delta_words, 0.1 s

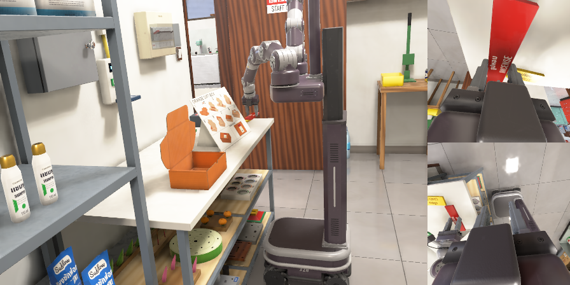R 509 281 2434, 0 100 0, 97 0 -26, 42. L 196 487 2361, 8 95 30, -94 -3 35, 43. Base. Camera 1339, -2 27 96, 100 9 0

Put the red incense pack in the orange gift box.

R right 0 tipaway 0 L left 15 up 53 near 32 tipnear 3 cw 12 tipleft 5 close 10 B500500500
